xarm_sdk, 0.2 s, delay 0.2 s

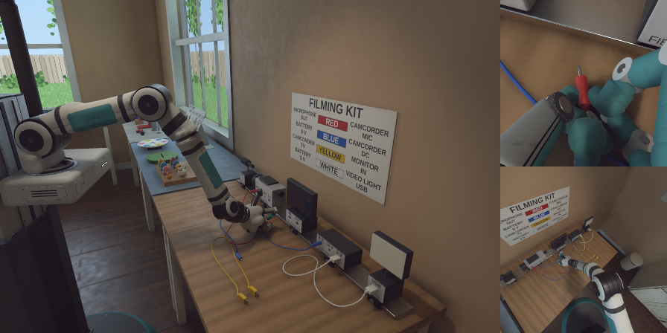R 758 101 16, 63 53 -58, 2 -75 -66, 24, tips 0 24 109, 26 -8 108, 8 9 149, 16 -19 81, -11 -5 149. Base. Camera 625 -966 649, 6 94 -34, 100 -7 -2
arm.set_servo_cartesian([758.4, 100.6, 15.8, -131.0, -28.6, -27.4])
arm.set_gripper_position(127)
arm.move_thumb(0.0, 23.5, 109.2)
arm.move_index(26.1, -8.2, 108.0)
arm.move_middle(7.6, 8.7, 149.1)
arm.move_ring(15.7, -18.8, 80.9)
arm.move_little(-10.8, -5.0, 149.1)
base.move(0.0, 0.0, 0.0)

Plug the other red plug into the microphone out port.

arm.set_servo_cartesian([758.2, 100.8, 14.9, -131.1, -28.6, -27.4])
arm.set_gripper_position(136)
arm.move_thumb(0.0, 28.0, 100.4)
arm.move_index(26.2, -8.2, 108.0)
arm.move_middle(0.8, 12.5, 147.3)
arm.move_ring(12.6, -17.2, 93.0)
arm.move_little(-11.4, 4.8, 146.1)
